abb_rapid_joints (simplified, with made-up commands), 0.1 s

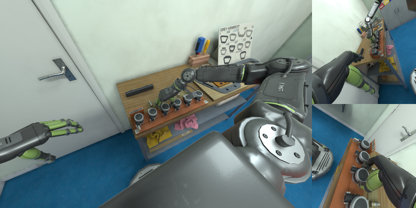R joints 93 78 -113 115 111 -44 -48, 371 -267 61, -2 0 -100, 34 94 0, 41, tips 15 18 124, 24 73 125, 6 74 124, -10 43 56, -22 42 51. L joints 56 84 -54 134 114 -44 -31, 332 171 197, 10 -29 -95, -33 89 -31, 96, tips 15 12 123, 21 -106 124, 4 -106 125, -13 -107 122, -28 -104 102. Torso joints 412. Base. Head -30 52. Camera 83 -37 554, 53 -31 -79, -50 -87 0
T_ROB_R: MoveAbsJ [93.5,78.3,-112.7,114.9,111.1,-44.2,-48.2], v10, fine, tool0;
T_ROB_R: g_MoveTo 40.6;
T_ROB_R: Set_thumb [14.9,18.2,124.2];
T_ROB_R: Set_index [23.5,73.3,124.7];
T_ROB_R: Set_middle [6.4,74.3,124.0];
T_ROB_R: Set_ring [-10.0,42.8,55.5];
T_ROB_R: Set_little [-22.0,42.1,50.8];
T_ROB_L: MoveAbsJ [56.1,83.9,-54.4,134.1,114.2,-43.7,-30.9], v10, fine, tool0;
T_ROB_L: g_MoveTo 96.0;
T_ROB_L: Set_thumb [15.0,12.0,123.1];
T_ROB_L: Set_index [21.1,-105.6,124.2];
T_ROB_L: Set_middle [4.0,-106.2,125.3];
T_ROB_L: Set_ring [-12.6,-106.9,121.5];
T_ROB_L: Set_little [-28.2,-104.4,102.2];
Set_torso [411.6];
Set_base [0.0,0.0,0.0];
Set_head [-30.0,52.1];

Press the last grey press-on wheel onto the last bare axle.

T_ROB_R: MoveAbsJ [92.4,77.8,-113.4,114.2,111.0,-43.2,-48.9], v50, fine, tool0;
T_ROB_R: g_MoveTo 25.6;
T_ROB_R: Set_thumb [20.3,62.8,106.8];
T_ROB_R: Set_index [21.7,52.2,119.4];
T_ROB_R: Set_middle [5.4,53.6,117.2];
T_ROB_R: Set_ring [-10.1,43.1,55.2];
T_ROB_R: Set_little [-21.5,41.6,51.2];
T_ROB_L: MoveAbsJ [56.2,83.7,-54.3,133.9,114.1,-43.9,-30.6], v10, fine, tool0;
